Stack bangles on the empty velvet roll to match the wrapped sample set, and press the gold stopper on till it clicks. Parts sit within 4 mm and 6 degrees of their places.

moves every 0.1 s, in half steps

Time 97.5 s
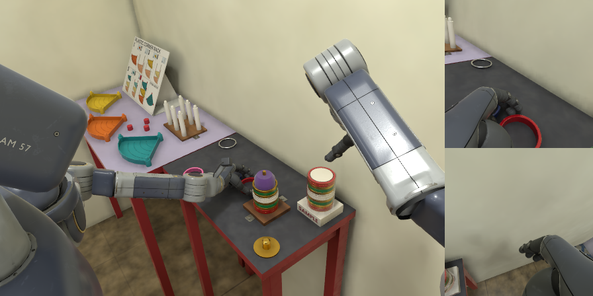C533 R552600376485593534596521484096t515488623i521606624m504606625r487607622l472604602e553573292 L500675458573567512509508401071t515497625i524411625m507410626r490460566l478461560e392621410

Lt500497500i500504500m500504500
Lt500497500i500503500
Lt500497500
Ll501500499
Lt500493500i500502500m500504499r500500497l501500497
Lt500490500i500504500m500506499
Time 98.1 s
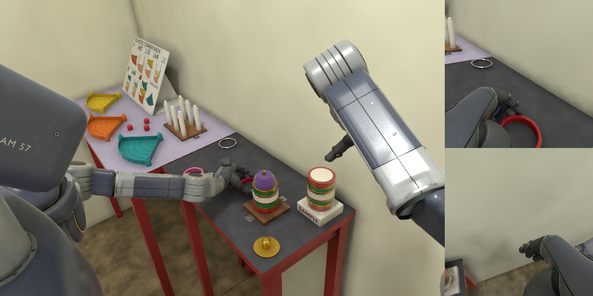C533 R552600376485593534596521484096t515488623i521606624m504606625r487607622l472604602e553573292 L500675458573567512509508401065t515494625i524415625m506413625r490460564l479461558e392621410

Lr500500497l501500497
Lt500489500i500505500m500509499r500500497l501500497
Lt500492500i500503500m500508500r500500497
Lt499494500i500501500m500507500r500500497l500500498
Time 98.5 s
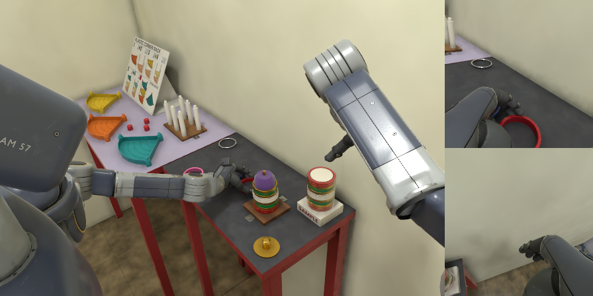C533 R552600376485593534596521484096t515488623i521606624m504606625r487607622l472604602e553573292 L500675458573567512509508401062t516493625i524420625m506412626r490460561l479461555e392621410

Lt499497500i500498500m500506500r500500497l500499498
Lt499498500m500505499r500499498
L500496498t500499500i500497500r499498500l500499500
L500488498r499499502l500500502
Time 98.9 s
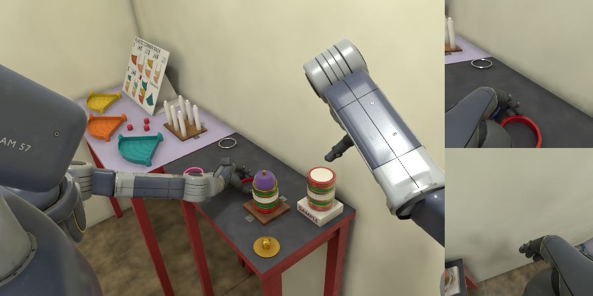C533 R552600376485593534596521484096t515488623i521606624m504606625r487607622l472604602e553573292 L500674458573567512509508401065t515495625i524417625m506414625r490459559l479460553e392621410

L499472496t500495500i500499500
L499452496t500491500i500502500m500505500r500500501
L501430494t500488500i500504500m500507500r500499498l500499499e499446518
L503408490t500490500i500503500l500499498e499426522
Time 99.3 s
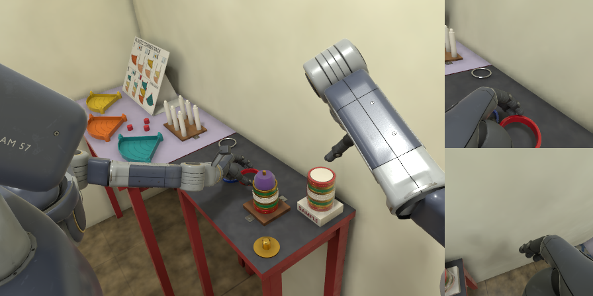C533 R552600376485593534596521484096t515488623i521606624m504606625r487607622l472604602e553573292 L501663457573567512509508401062t516493625i524419626m506413626r490458560l478459554e391614413

L504398485t500494500i500501500m500506499r500499497e501418520
L506396483t499497500i500498500e500424514
L510400472t499498500m500505499r500500501e508428511
L518414453i500498500l501501501e516438510
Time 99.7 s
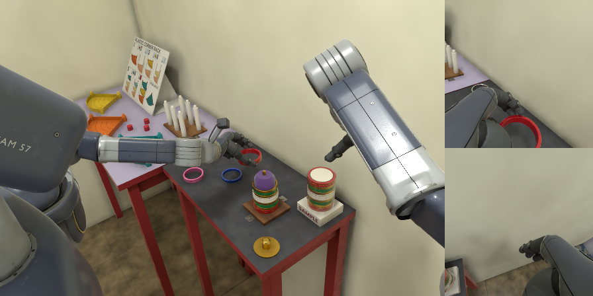C533 R552600376485593534596521484096t515488623i521606624m504606625r487607622l472604602e553573292 L502641453573567512509508401064t515494625i524418626m506413625r490458559l478459553e391597416

L527436434t500497500i500498500m500504500r500501503l501501502e526464510
L535468416t500497500r500501503l501501503e542494512
L533492417m500503500e546508514
Re500506502 L525502434t500496500m500504500e542514510
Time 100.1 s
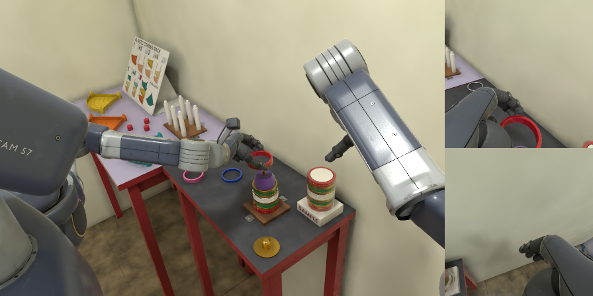C533 R553600376485593534596521484096t515488623i521606624m504606625r487607622l472604602e553574292 L509635436573567512509508401065t515495624i524417626m506413626r490459562l479460556e398593418

L516504457t500494500i500501500e529514506
L507502479m500505499r500500499l500500499e517504504
Re500498500 Lt500495500
Lt500496500m500504499
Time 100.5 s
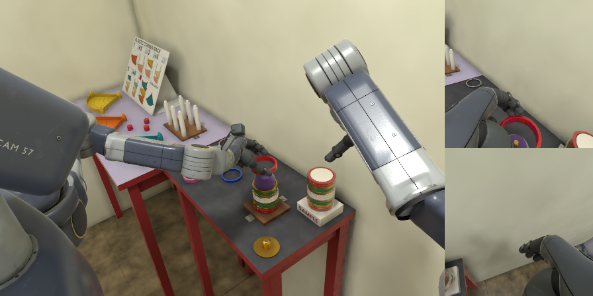C533 R552599376485593534596521484096t515488623i521606624m504606625r487607622l472604602e553574292 L511636433573567512509508401064t515494624i524417626m506413625r490459561l479460555e401594419

Lt500497500i500499500m500504500
Lr500500501l500500501
Lt500498500m500503500
L500500500r500500502l500500502
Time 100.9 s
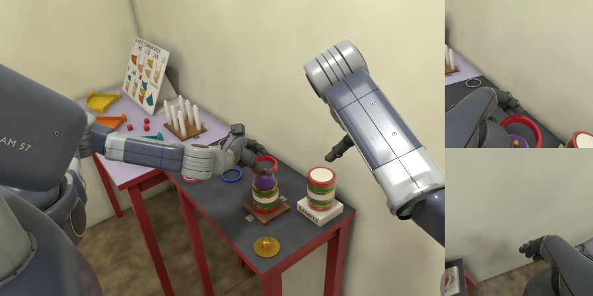C533 R553600376485593534596521484096t515488623i521606624m504606625r487607622l472604602e553573292 L511636433573567512509508401065t515495624i524417626m506413626r490459562l478460556e401594419

L500512500
L498526498
L500532498r500500501
L500532498i500499500l501500501
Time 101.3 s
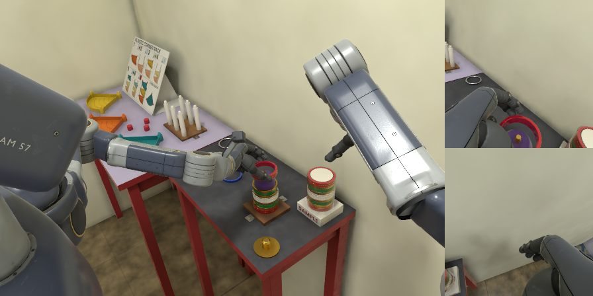C533 R552600376485593534596521484096t515488623i521606624m504606625r487607622l472604602e553573292 L511642433573567512509508401065t515495624i524416626m506413626r490459563l478460557e402598419

L500530498
L498526498
L498522498t500496501i500501500e504512499
L500518498t500496500e506510499
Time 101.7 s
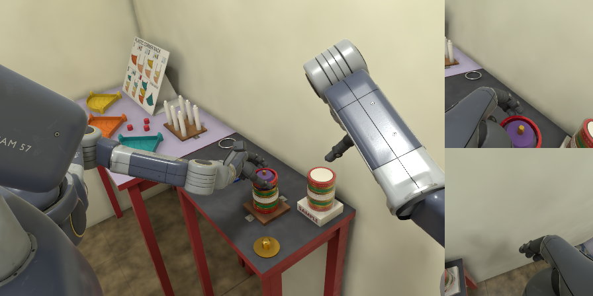C533 R552600376485593534596521484096t515488623i521606624m504606625r487607622l472604602e553574292 L511648433573567512509508401065t515495625i524416626m506413626r490459564l479460558e402602418

L499512496t500499500i500501500m500501500e504508499
L499508496t500501500i500499500m500499500e504506499
Lt500502500i500497500m500498500e504500501
Lt500504500i500495500m500497500
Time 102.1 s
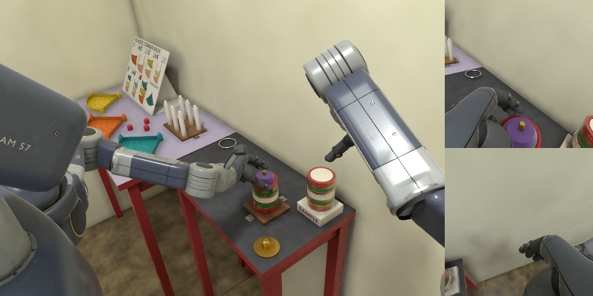C533 R553600376485593534596521484096t515488623i521606624m504606625r487607622l472604602e553573292 L511649433573567512509508401069t515497624i524415626m506412626r490459564l479460558e402603418

Lt500504500i500495500m500496500
Lt500504500i500493500m500495500r500500501
Lt500502500l500500501
L496496499i500496500r500500501
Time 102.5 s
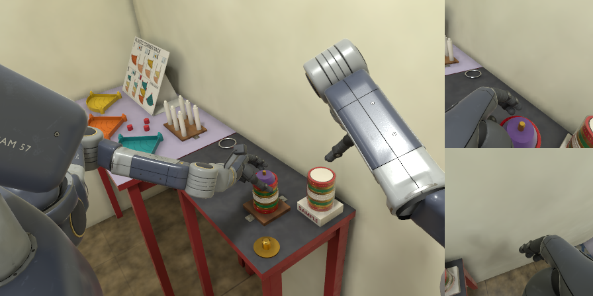C533 R552600376485593534596521484096t515488623i521606624m504606625r487607622l472604602e553573292 L511649433573567512509508401079t515501624i524407626m507407626r490459565l479460559e402603418

L481488497r500501501
L462480491502502500500
L445482471504506499500e444486488
L436492449506510497500e439494480
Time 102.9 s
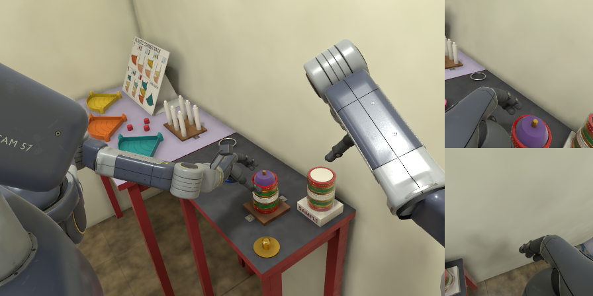C533 R552600376485593534596521484096t515488623i521606624m504606625r487607622l472604602e553573292 L502646429574567511506510401080t515501624i524406626m507406626r490460566l479460559e394601417

L441506430506512497500e437528473
L452520420506514499500t500497500i500502500m500503500l500501501e444562464
L468532416508514499500t500488500i500511500m500511500
L480540416508514499500t500488500m500512500e474580459
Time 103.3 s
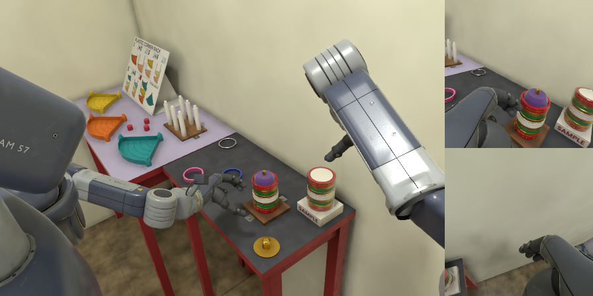C533 R552600376485593534596521484096t515488623i521606624m504606625r487607622l472604602e553574292 L493651412576565507496515401066t515494625i524413626m507413626r490460566l479461560e382611410

L497546422508512499500t500489500i500511500m500512500e493580465
L512550428508512499500t500490500i500511500e515566480
L518546445506510499500t500492500i500505500m500506500
L517534463504508499500t500498500i500505500m500504500
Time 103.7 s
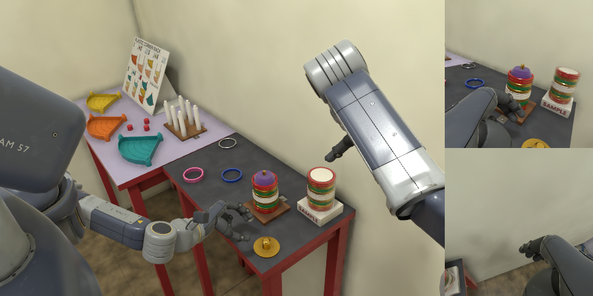C533 R553600376485593534596521484096t515488623i521606624m504606625r487607622l472604602e553574292 L495661398576564504489520403044t515482625i524424626m506423626r490460566l479461560e383625404

L510518482t500498500
Lt500497499i500504499m500502499l500500499
Lt500498500i500501500m500501500
hold
L500498498i500499500
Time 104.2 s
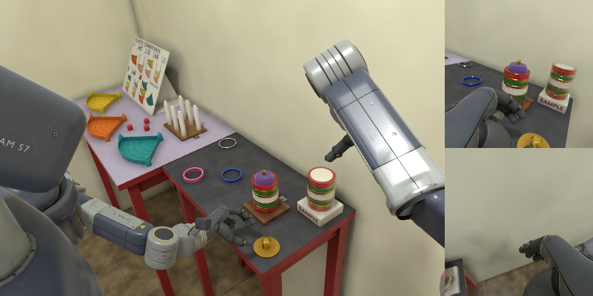C533 R552600376485593534596521484096t515488623i521606624m504606625r487607622l472604602e553573292 L496663397577564504488521403040t515481624i524426626m506426626r490460566l478461559e385627404

Ll501500500
L508506497
L522522499
L534534499
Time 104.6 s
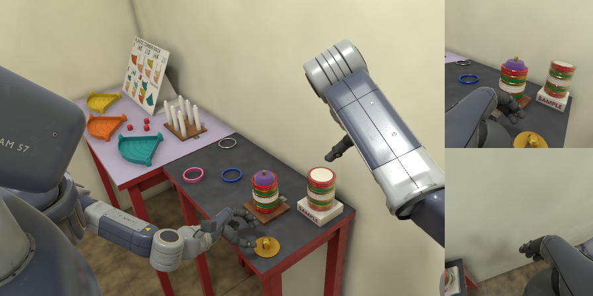C533 R552600376485593534596521484096t515488623i521606624m504606625r487607622l472604602e553573292 L499666397576564504488520403040t515481625i524426625m506426626r490460566l479461559e387630403

L538536497
L532534497e534524497
L522530497e524516499
L512520498e514510498
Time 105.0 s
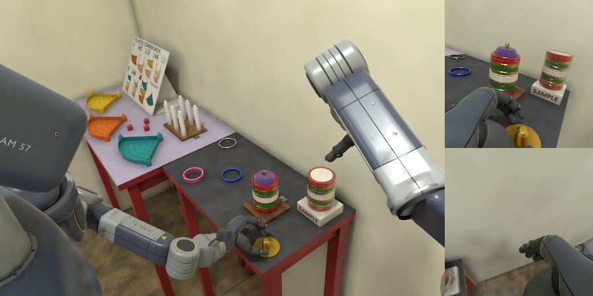C533 R553600376485593534596521484096t515488623i521606624m504606625r487607622l472604602e553573292 L506673397576564504488520403040t515481625i524426625m506426626r490460566l479461559e394635402

hold
hold
Lt500496500i500503500m500504500
Lt500488500i500511500m500512500
Lt500488500i500511500m500513500
